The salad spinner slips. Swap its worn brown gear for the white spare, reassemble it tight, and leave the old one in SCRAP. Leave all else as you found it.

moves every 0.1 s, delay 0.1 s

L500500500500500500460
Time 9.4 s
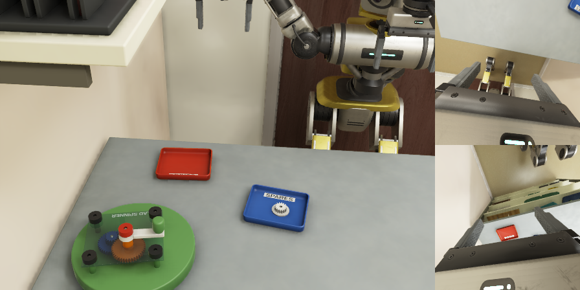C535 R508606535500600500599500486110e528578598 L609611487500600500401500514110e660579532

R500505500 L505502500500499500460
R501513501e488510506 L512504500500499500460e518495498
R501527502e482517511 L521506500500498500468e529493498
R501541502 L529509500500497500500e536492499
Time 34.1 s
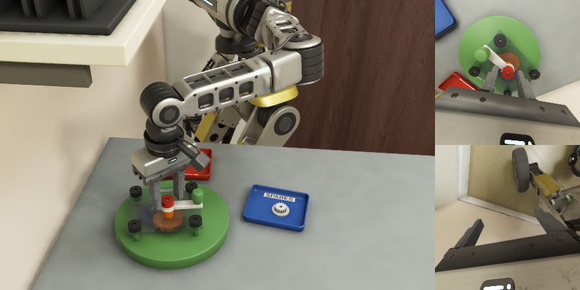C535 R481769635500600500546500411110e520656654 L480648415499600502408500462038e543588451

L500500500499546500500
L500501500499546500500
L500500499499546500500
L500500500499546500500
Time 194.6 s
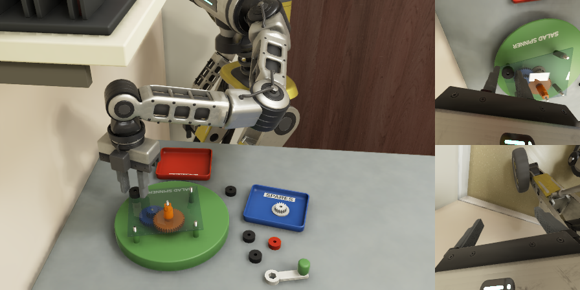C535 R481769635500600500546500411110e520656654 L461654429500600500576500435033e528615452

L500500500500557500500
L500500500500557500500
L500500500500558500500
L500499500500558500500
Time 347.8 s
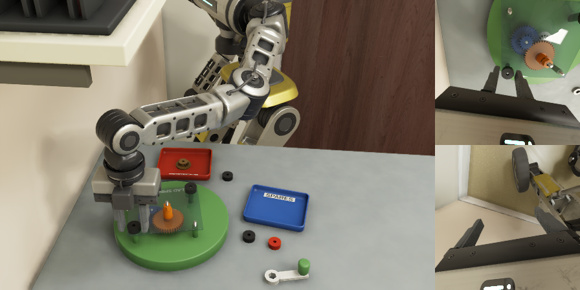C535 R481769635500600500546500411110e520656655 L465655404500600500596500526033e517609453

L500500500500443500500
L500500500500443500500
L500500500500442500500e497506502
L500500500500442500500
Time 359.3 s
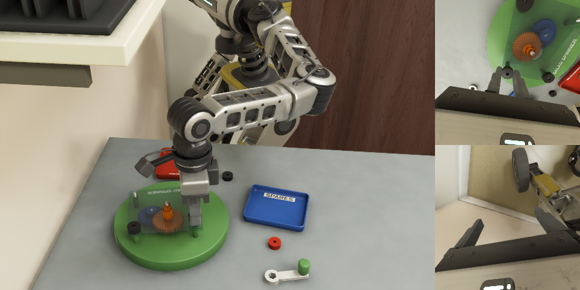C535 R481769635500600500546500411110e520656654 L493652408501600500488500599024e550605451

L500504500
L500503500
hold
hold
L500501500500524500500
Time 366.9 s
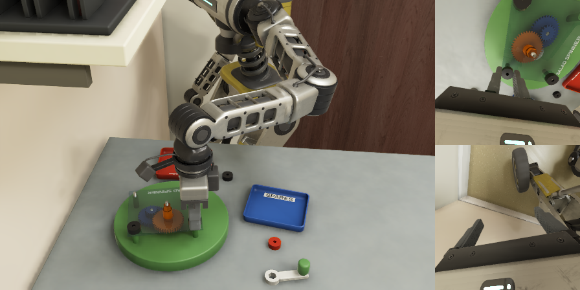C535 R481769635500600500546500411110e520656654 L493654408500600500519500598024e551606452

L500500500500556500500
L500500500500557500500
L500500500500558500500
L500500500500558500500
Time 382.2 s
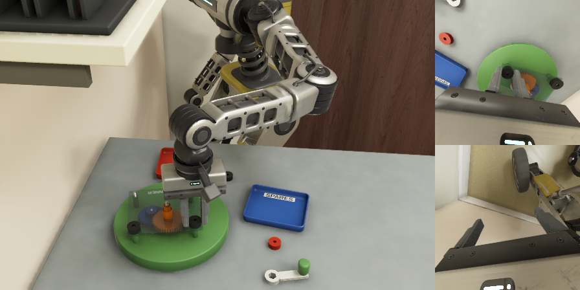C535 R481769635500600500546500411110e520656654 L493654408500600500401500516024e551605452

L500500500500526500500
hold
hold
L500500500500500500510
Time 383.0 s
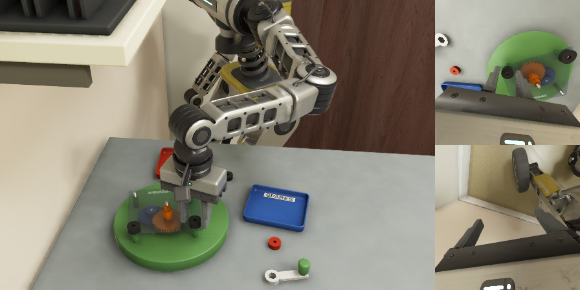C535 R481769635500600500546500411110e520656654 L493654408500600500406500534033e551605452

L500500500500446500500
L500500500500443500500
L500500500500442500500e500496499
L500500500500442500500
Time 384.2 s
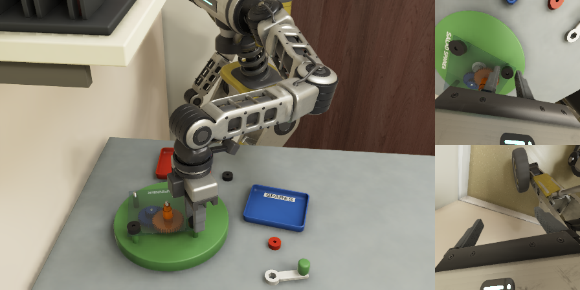C535 R481769635500600500546500411110e520656654 L493654408500600500568500426033e551605452

L500501500500442500500
L499500500500443500500
L499499500500443500500
L500500500500442499500
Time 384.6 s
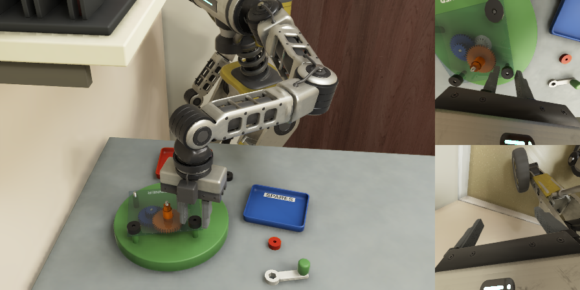C535 R481769635500600500546500411110e520656654 L493654408500600500600500494033e551605452

L501500500500442499500
L501500500500443500500
L500500500500443500500
L500500500500442500500
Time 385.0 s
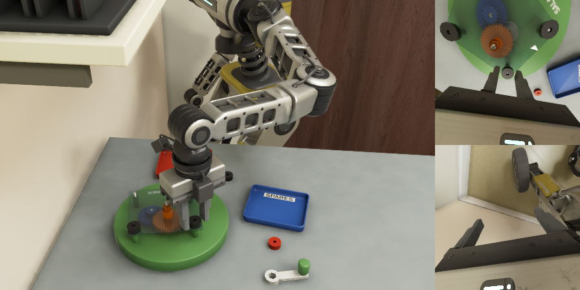C535 R481769635500600500546500411110e520656654 L493654408500600500561500579033e550606452

L500500500500442500500
L500500500500444500500e501497500
L500500500500462500500
L500499500500485500500
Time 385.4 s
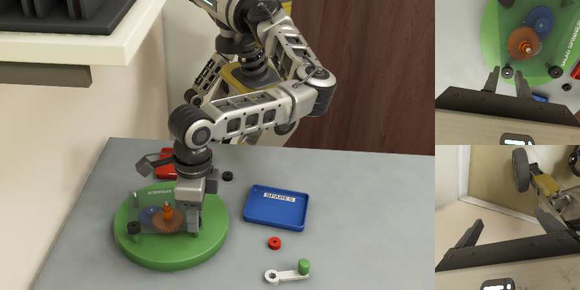C535 R481769635500600500546500411110e520656654 L493655408500600500493500600033e550605452

L500500500
L500500500500500500500
hold
L500500500500500500467
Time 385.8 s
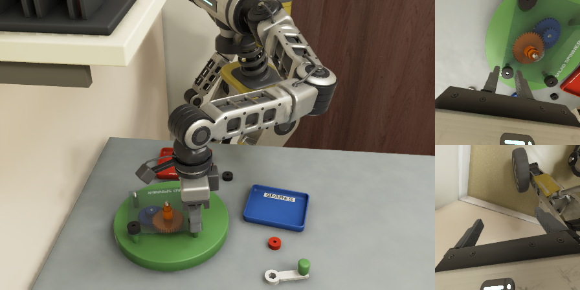C535 R481769635500600500546500411110e520656654 L493654408500600500487500599033e550605452

hold
hold
hold
L500500500500502500500
L500500500500520500500
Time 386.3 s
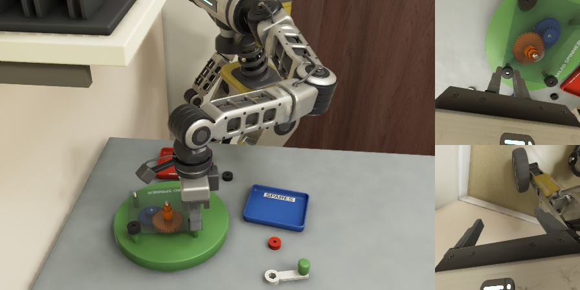C535 R481769635500600500546500411110e520656654 L493654408500600500488500599024e550605452

L500500500500543500500
L500501500500554500500
L500501500500557500500
L500501500500558500500
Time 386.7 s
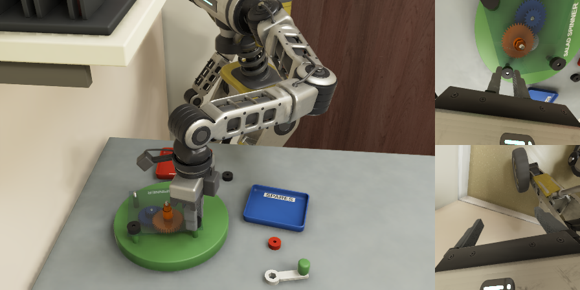C535 R481769635500600500546500411110e520656654 L493654408500600500549500587024e550605452

L500501500500558500500
L500501500500557500500
L500501500500557500500
L500501500500558500500
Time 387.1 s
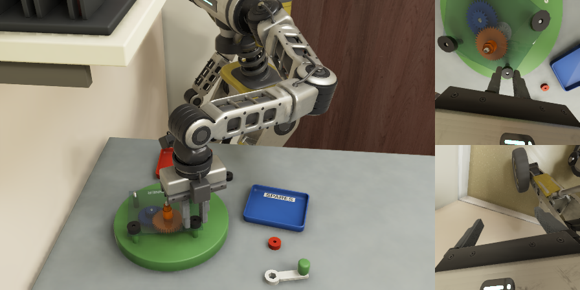C535 R481769635500600500546500411110e520656654 L493654408500600500600500508024e551605452

L500501500500558500500
L500501500500558500500
L500501500500558500500
L500501500500557500500
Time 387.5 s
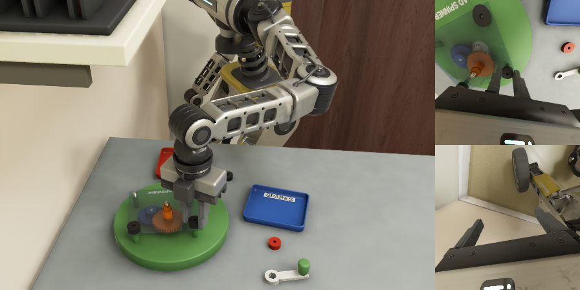C535 R481769635500600500546500411110e520656654 L493654408500600500570500428024e551605452

L500501500500557500500
L500501500500558500500
L500501500500558500500
L500501500500554500500
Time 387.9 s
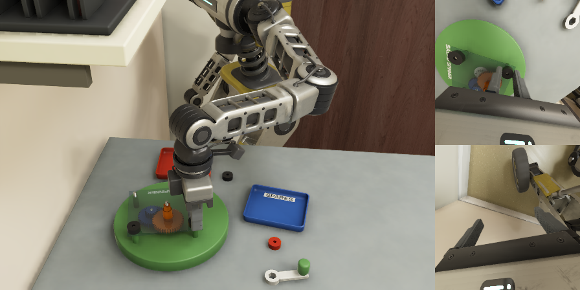C535 R481769635500600500546500411110e520656654 L493654408500600500501500400024e551605452

L499502500500550500500
L499502500500546500500
L500503500500542500500
L500503500500538500500
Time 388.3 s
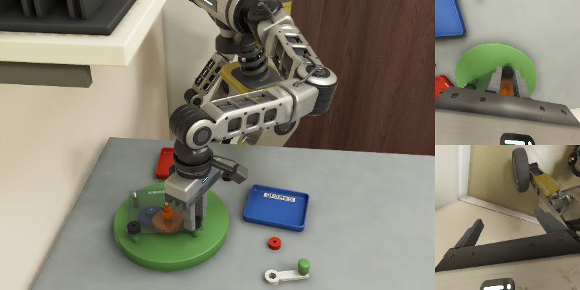C535 R481769635500600500546500411110e520656654 L493655408500600500428500430024e551605452

L500503500500534500500e501498500
L500503500500529500500
L500503500500525500500
L500503500500517500500
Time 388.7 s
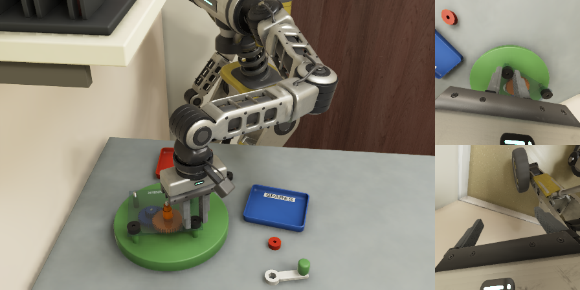C535 R481769635500600500546500411110e520656654 L493655408500600500407500463024e551605452

L500503500500508500500
hold
hold
L500500500500500500500
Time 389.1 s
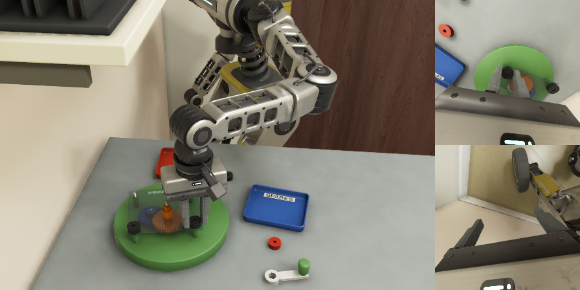C535 R481769635500600500546500411110e520656654 L493655408499600500404499472024e551605452

hold
hold
hold
L500500500500500500514
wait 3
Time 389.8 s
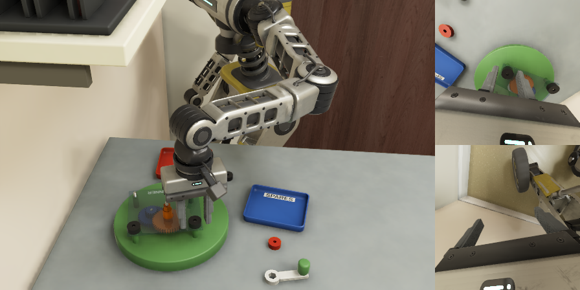C535 R481769635500600500546500411110e520656654 L493655408500600500404500472038e551605452

L500499500
L500493500500501500500
L500485502500498500500
L502474509500484500500
L506469518500471500500
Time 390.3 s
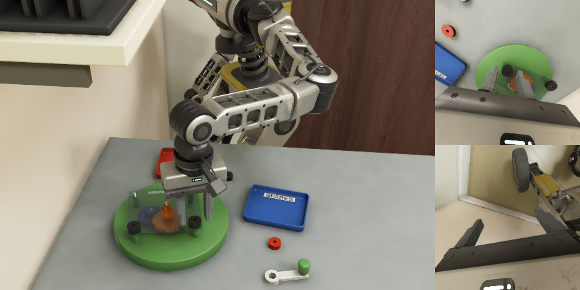C535 R481769635500600500546500411110e520656654 L493650409500600500405500468038e552603452

L512478534500465500500
L516492549500463500500
L518499555501463500500
L518500556501464500500
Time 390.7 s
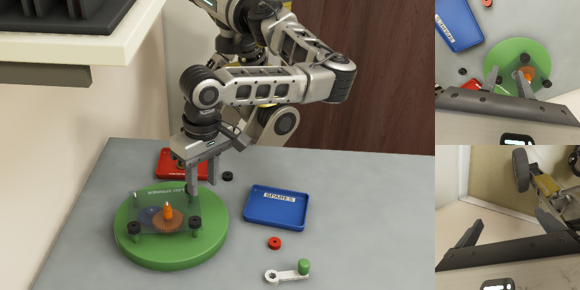C535 R481769635500600500546500411110e520656654 L499642426500600499434499425038e566597456

L518501556501464500500
L518503556501463500500
L517510554501460500500e523487517
L515520547501458500500e519490515
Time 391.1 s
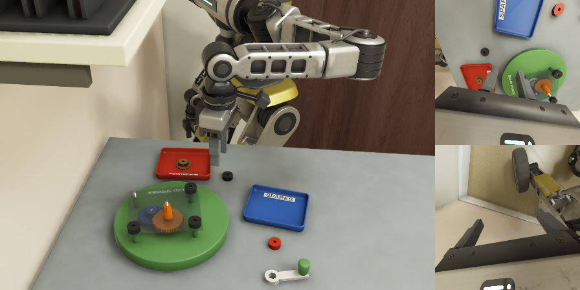C535 R481769635500600500546500411110e520656654 L507643450500600499484499401038e579590464

L509533530501460501500e511492509
L504540514501466501500e500498501
L501533505501477500500
L500521501501486500500
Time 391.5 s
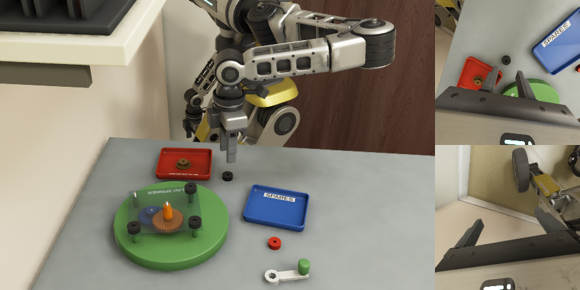C535 R481769635500600500546500411110e520656654 L510657461500600500538500407038e580588466

L500510500
hold
L500500500500500500500
hold
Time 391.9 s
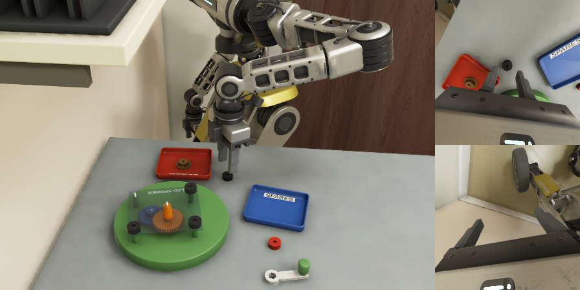C535 R481769635500600500546500411110e520656654 L510661461500600500546500411038e580588465

hold
L500504500
L500509500
L501515501
L501518501
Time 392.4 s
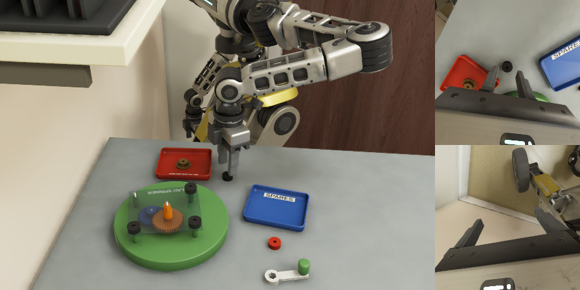C535 R481769635500600500546500411110e520656654 L510665462500600500546500411038e579589465

L500516501
L500511501
hold
hold
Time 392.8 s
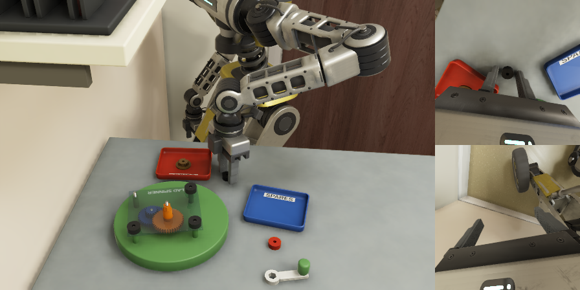C535 R481769635500600500546500411110e520656654 L510670462500600500545500411038e578589463

L500500500500500500462
hold
hold
hold
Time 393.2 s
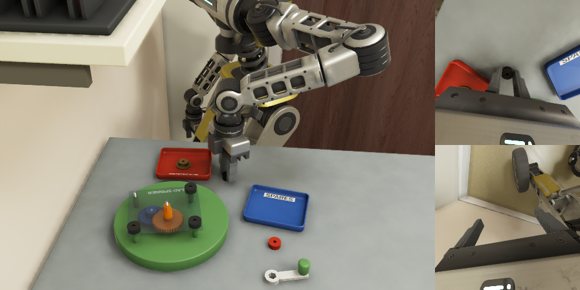C535 R481769635500600500546500411110e520656654 L510670462500600500545500411024e578589463

hold
L500496500
L500489500500499500500
L500477500500489500500
L500465500500474500500
L498457499500463500500
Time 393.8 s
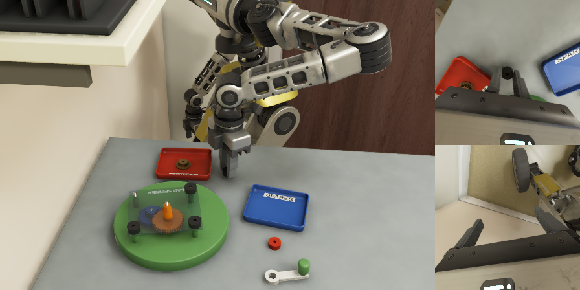C535 R481769635500600500546500411110e520656654 L510662462500600500556500417024e580588466

L495454497500457500500
L488461491500454500500
L478472485500453500500
L466484478501453500500
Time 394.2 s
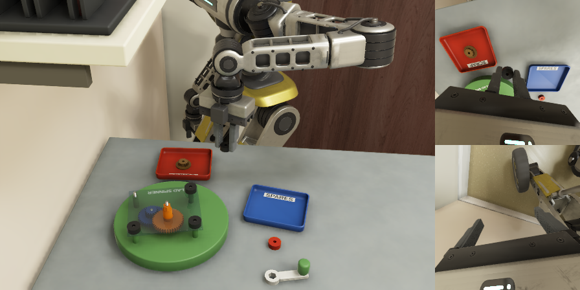C535 R481769635500600500546500411110e520656654 L507644459499600499595500469024e577590463

L458494473501454500500
L455500471500454499500
L454501470499453499500
L454501469499453500500e450520487
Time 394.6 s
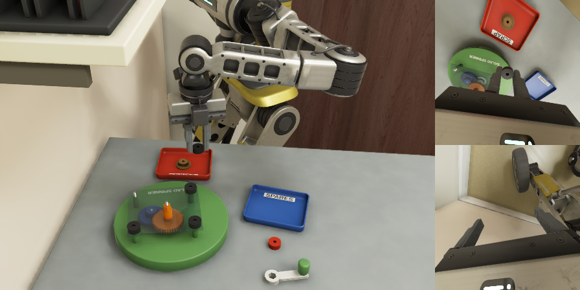C535 R481769635500600500546500411110e520656654 L486642446501600501589499546024e556602453

L454500469499454501500
L456500471499456500500
L460501474499460500500
L469501479498469500500
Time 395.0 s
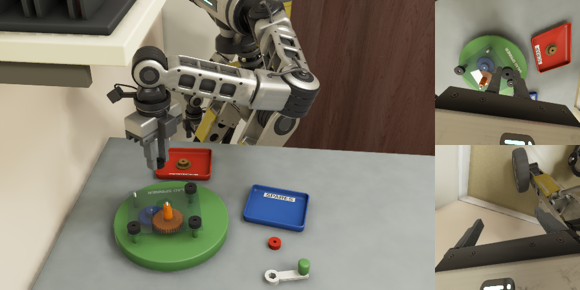C535 R481769635500600500546500411110e520656654 L469642435500600501548499588024e534607450

L480500485498479500500
L489500491499488500500
hold
hold
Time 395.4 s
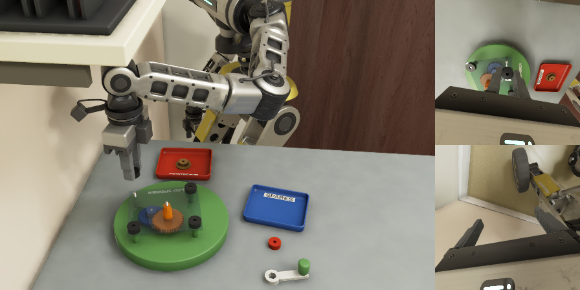C535 R481769635500600500546500411110e520656654 L461642429501600500521500598024e526608451

L500501500
L500506500
L500513500
L500520499
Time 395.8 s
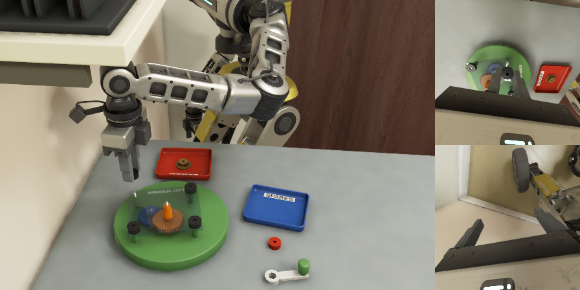C535 R481769635500600500546500411110e520656654 L461644429500600500522500598024e527609451

L499524499500500501500
L500519499
L500511500
L500507500
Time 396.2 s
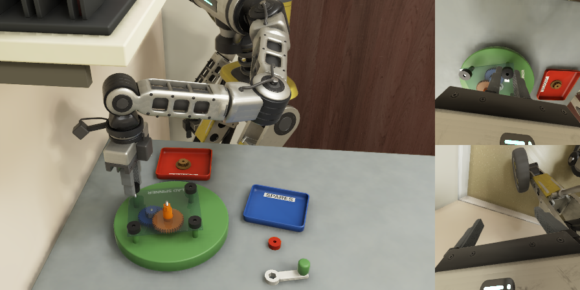C535 R481769635500600500546500411110e520656654 L461652429500600500522500598024e528611451

L499505500
L500504500
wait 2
L500501499
L500498500
